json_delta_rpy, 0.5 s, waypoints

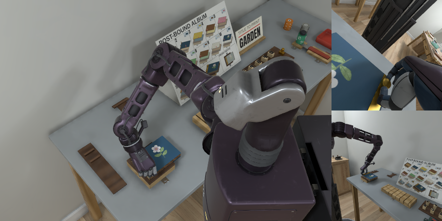R 269 -281 858, 0 0 -100, -65 76 0, 7, tips 14 25 90, 15 51 92, 6 37 57, -9 34 52, -18 33 46. Base. Camera 214 313 1895, -1 -64 -77, -100 2 0

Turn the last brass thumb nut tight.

{"arm": {"position": {"x": 1.0, "y": -2.5, "z": 0.1}, "rotation": {"roll": 0.4, "pitch": 0.1, "yaw": -64.3}, "grip": 0.00, "thumb": {"thumb_x": 0.6, "thumb_y": 5.8, "thumb_z": -2.3}, "index": {"index_x": 1.0, "index_y": -7.5, "index_z": -3.0}, "middle": {"middle_x": 0.0, "middle_y": 0.0, "middle_z": -3.7}, "ring": {"ring_x": 0.1, "ring_y": 1.0, "ring_z": -3.4}, "little": {"little_x": 0.7, "little_y": 0.9, "little_z": -2.6}}, "base": {"forward": 0.1, "left": -0.2, "turn_left": 0.1}}
